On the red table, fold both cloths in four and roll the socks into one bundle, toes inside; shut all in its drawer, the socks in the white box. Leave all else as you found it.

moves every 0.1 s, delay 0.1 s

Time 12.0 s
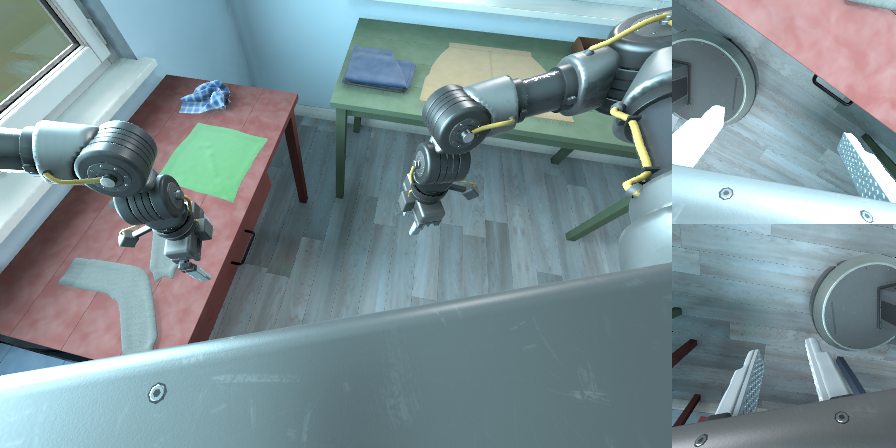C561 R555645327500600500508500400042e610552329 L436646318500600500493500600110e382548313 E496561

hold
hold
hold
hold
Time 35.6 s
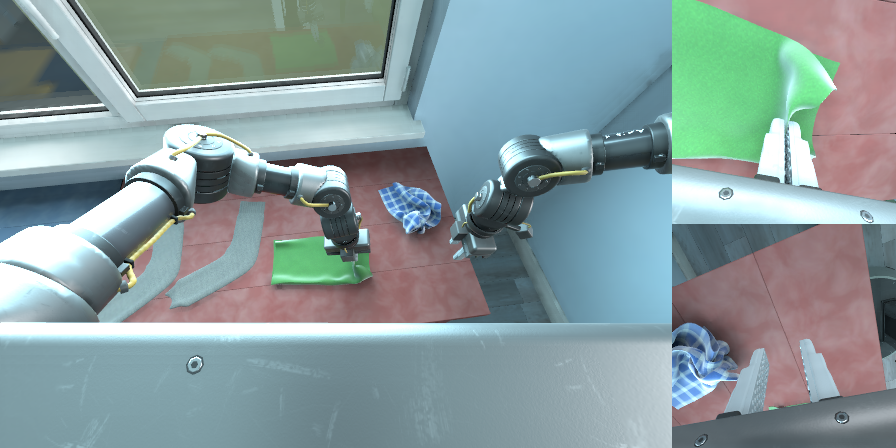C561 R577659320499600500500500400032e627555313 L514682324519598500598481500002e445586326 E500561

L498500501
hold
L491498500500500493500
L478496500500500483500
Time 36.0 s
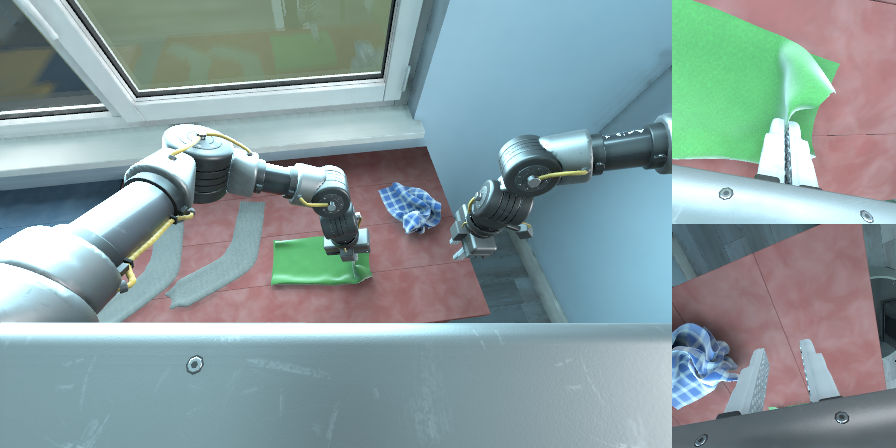C561 R577659320500600500500500400032e627555313 L514681324521598500598479499002e442586326 E500561

L467494500499500476500
L462493499499500473500
L461493500500500475500
L462495500500500479500
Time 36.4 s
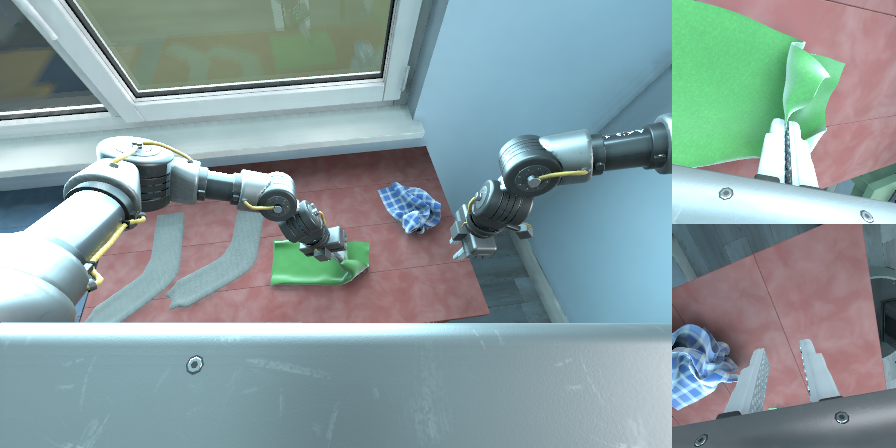C561 R577659320500600500500500400032e628555313 L501679324550587499587450500002e407591319 E500561

L462498500500500483500
L462502500500500487500e454501473
L461503500500500489500e462498476
L459504500500500490500e467498477
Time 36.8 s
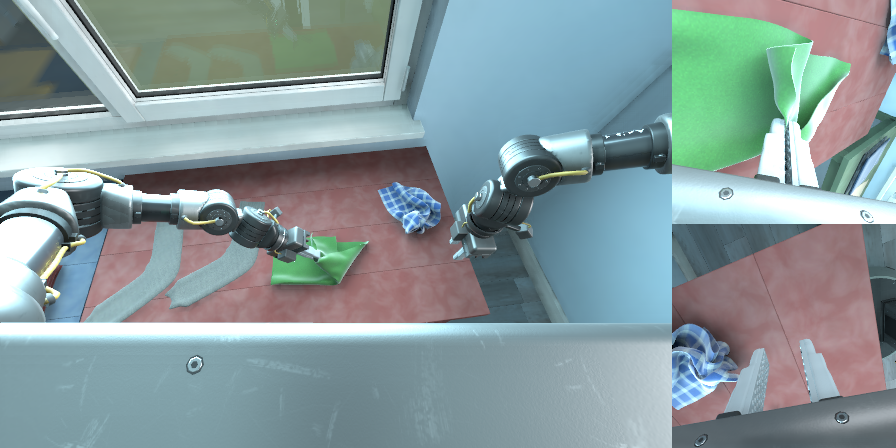C561 R577659320499600500500500400032e627555313 L482679324569573499573431500002e386591308 E500561

L459507500500500492500
L461510500500500494500
L463513500
R501500500 L463516500
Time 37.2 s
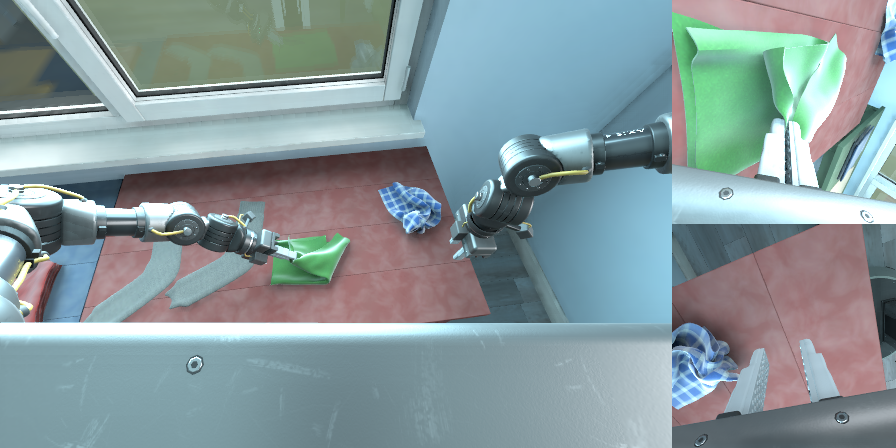C561 R577659320499600500500500400032e627554313 L468682324575567499567425500002e377591299 E500561

L472514500
hold
L497502500500500500500
hold
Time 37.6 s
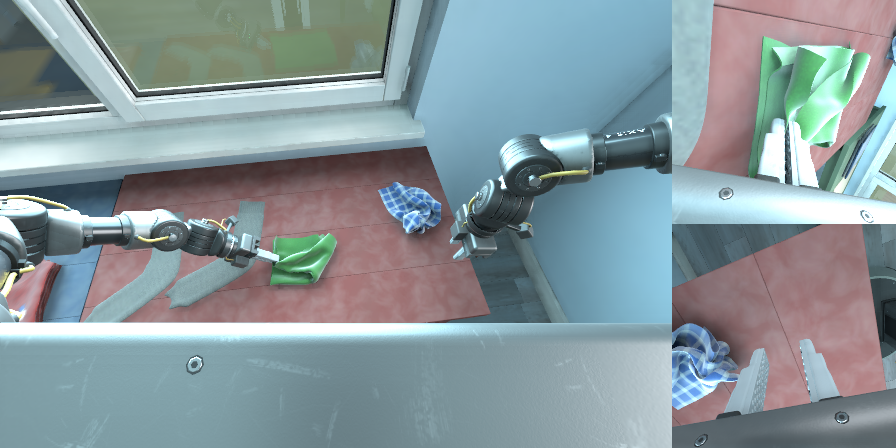C561 R577659320500600500500500400032e627554313 L459686324575566499566425500002e375591297 E500561

hold
hold
hold
L499500500
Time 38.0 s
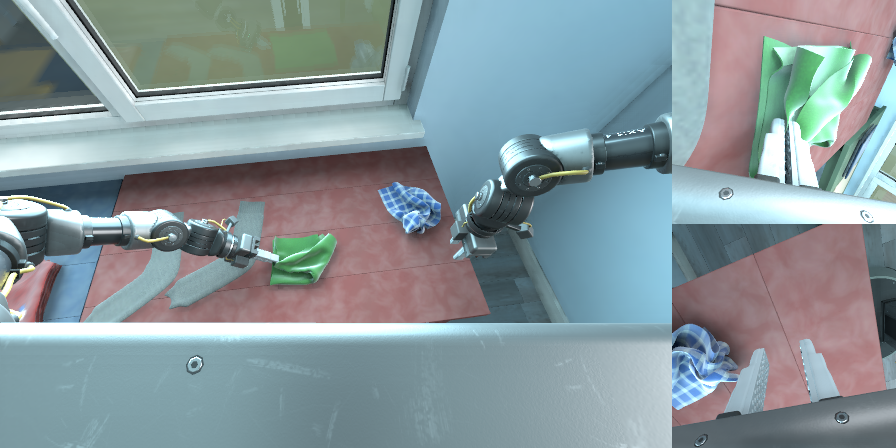C561 R577659320499600500500500400032e627554313 L459686324575566499566425500002e375591297 E500561

L499500501
hold
hold
hold
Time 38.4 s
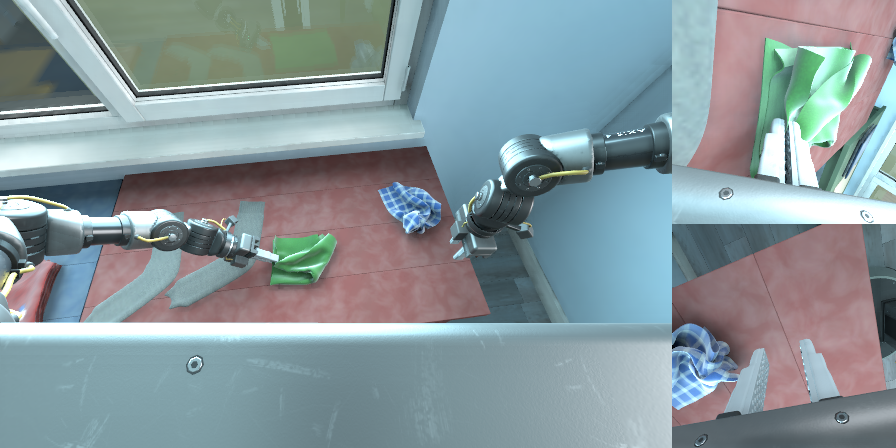C561 R577659320499600500500500400032e627554313 L458686324575566499566425500002e375591297 E500561

hold
L515490499500500504500
L531482499500500509500
L540481500500500514500
L542485500500500517500e533489535
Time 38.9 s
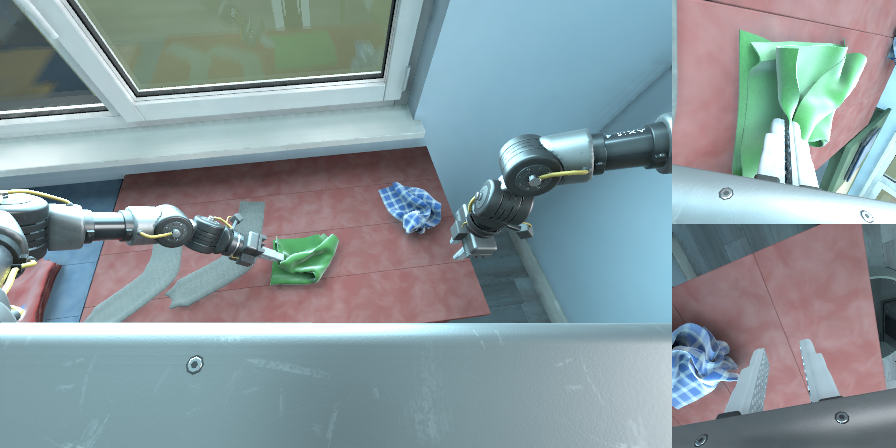C561 R577659320500600500500500400032e627554313 L469681324567574500574433500002e379589303 E500561

L543489500500500519500e545489541
L542492500500500520500
L542495500500501519500
L542497500501501519500
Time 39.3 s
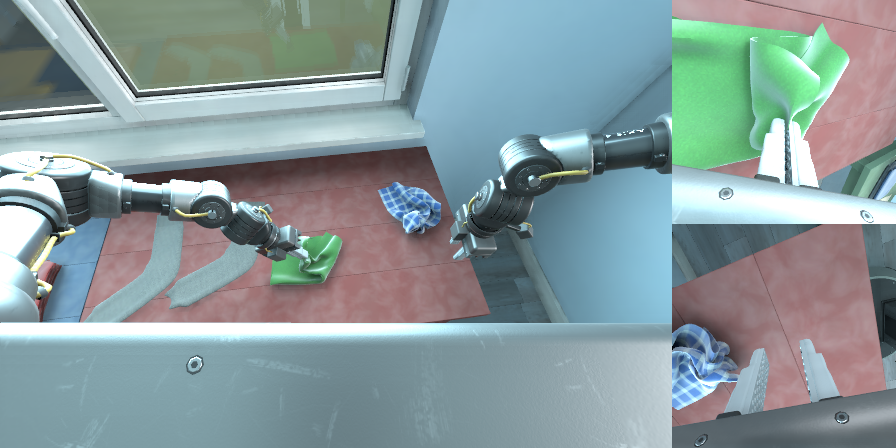C561 R577659320500600500500500400032e627554313 L484678324548588499588452500002e400585319 E500561

L543501499501500518500
L544505499500500517500
L544508499500500516500
L541509499500500515500
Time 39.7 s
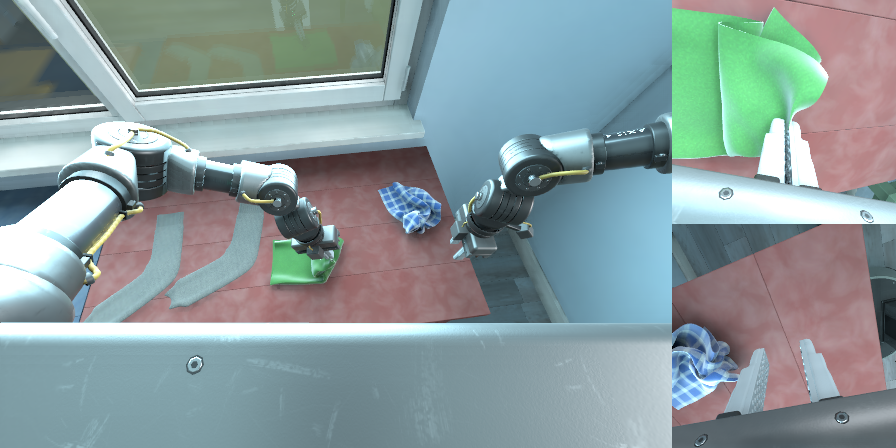C561 R577659320500600500500500400032e627554313 L502679324525597499597475499002e434584327 E500561

L537511499500500513500
L532513499500500510500
L529515499501500507500
L526515500501500506500
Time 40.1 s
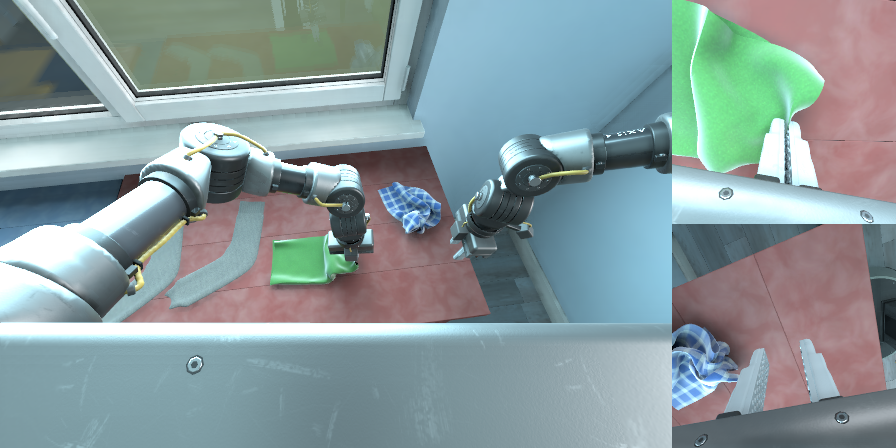C561 R577659320499600500500500400032e627554313 L517684324508600499600492499002e460586323 E500561

L516510500
hold
hold
hold
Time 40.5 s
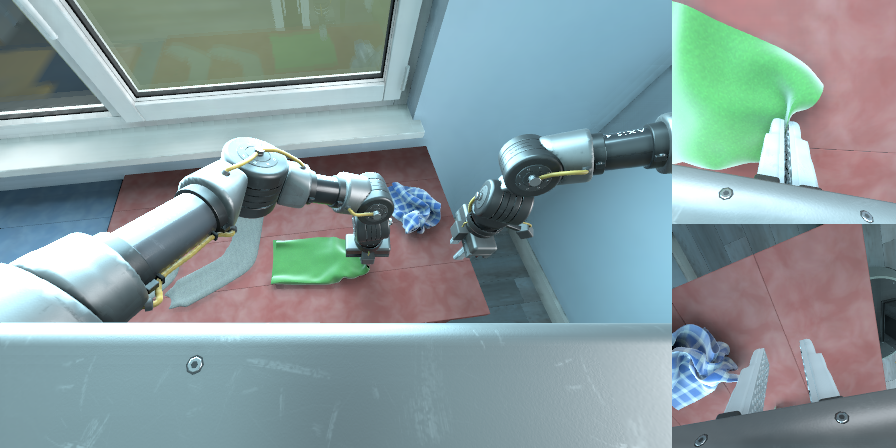C561 R577659320499600500500500400032e627554313 L522687324504600500600496499002e467587320 E500561

hold
hold
hold
L500500500500500500530
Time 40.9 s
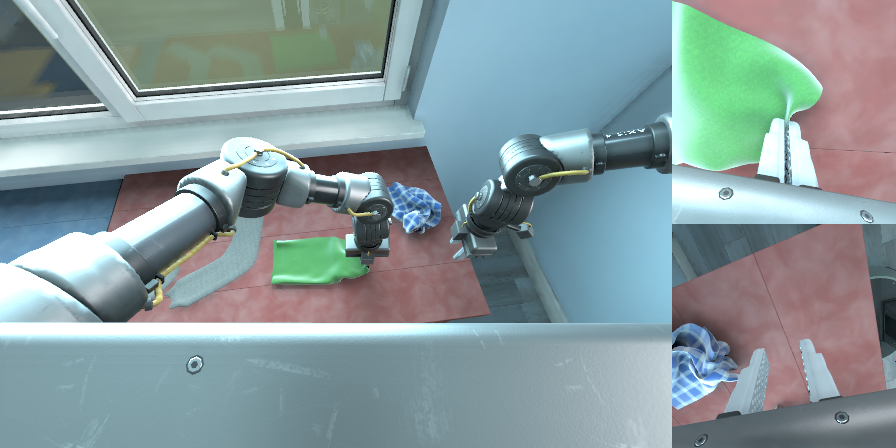C561 R577659320499600500500500400032e627554313 L522687324504600500600496499002e467587320 E500561

hold
hold
hold
hold
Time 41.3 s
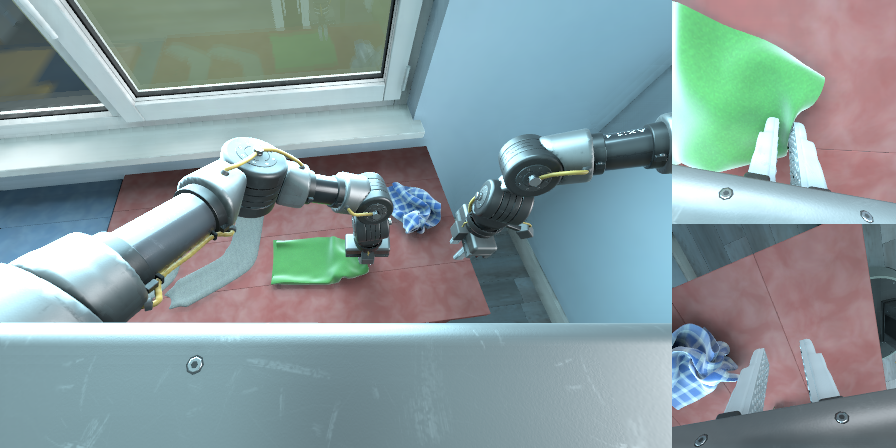C561 R577659320499600500500500400032e627554313 L523687324504600500600496499027e467587320 E500561

hold
R499500500 L499495500500499500500
R496500500 L495477500500497500500e493484510
R490501502500501500503 L487462502500492500500
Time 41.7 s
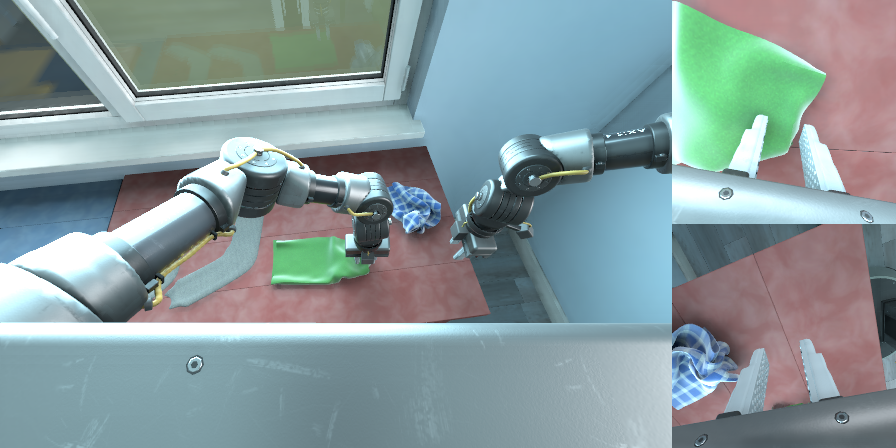C561 R577659320499600500500500400032e627554314 L522686324504600500600496501032e466585322 E500561

R475502505 L467466506499480501500
R460504508500502499505 L447478510499468501504
R452504510500502499500 L435486513499462501500e436497512
R449504511500502500500 L431489514499459501506e436489510
